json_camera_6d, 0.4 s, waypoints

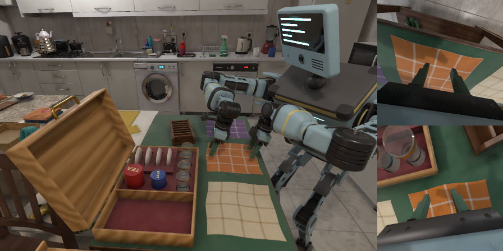R 104 109 955, -30 84 46, 8 -46 88, 51. L 281 116 941, -29 84 47, -8 46 -88, 52. Base. Camera 1386, -1 -89 -46
{"right": {"position": [0.104, 0.109, 0.955], "rotation": [-0.951, -0.301, -0.072, 0.079, -0.459, 0.885], "gripper": 0.051}, "left": {"position": [0.281, 0.116, 0.941], "rotation": [0.955, 0.289, 0.070, -0.076, 0.464, -0.882], "gripper": 0.052}, "base": [0.000, 0.000, 0.000]}

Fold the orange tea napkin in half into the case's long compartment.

{"right": {"position": [0.108, 0.134, 0.972], "rotation": [-0.951, -0.299, -0.079, 0.071, -0.459, 0.886], "gripper": 0.051}, "left": {"position": [0.281, 0.140, 0.954], "rotation": [0.955, 0.289, 0.069, -0.076, 0.464, -0.882], "gripper": 0.052}, "base": [0.000, 0.000, 0.000]}
